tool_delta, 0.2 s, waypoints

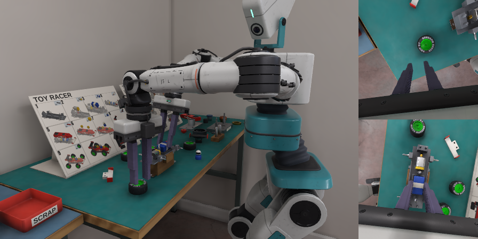R -52 299 922, -17 97 -19, -89 -7 45, 29. L -105 318 675, -1 100 0, 67 0 74, 32. Base. Camera 392, 0 22 97, 100 -1 0

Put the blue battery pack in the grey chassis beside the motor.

R502498502500500500471 L500500500 B500500500
